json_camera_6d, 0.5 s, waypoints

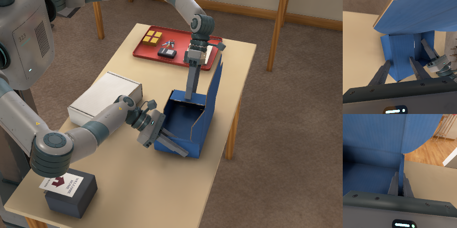R 46 127 1415, 80 56 21, -29 67 -68, 9. L 71 -72 1536, -16 97 18, -24 14 -96, 68. Base. Camera 1106, -1 -71 -70
{"right": {"position": [0.046, 0.127, 1.415], "rotation": [0.527, -0.483, -0.699, -0.289, 0.672, -0.682], "gripper": 0.009}, "left": {"position": [0.071, -0.072, 1.536], "rotation": [0.958, 0.197, -0.208, -0.238, 0.141, -0.961], "gripper": 0.068}, "base": [0.000, 0.000, 0.000]}

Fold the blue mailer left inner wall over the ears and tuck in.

{"right": {"position": [0.046, 0.127, 1.416], "rotation": [0.514, -0.493, -0.702, -0.289, 0.671, -0.683], "gripper": 0.000}, "left": {"position": [0.072, -0.055, 1.548], "rotation": [0.958, 0.196, -0.208, -0.282, 0.533, -0.798], "gripper": 0.055}, "base": [0.000, 0.000, 0.000]}
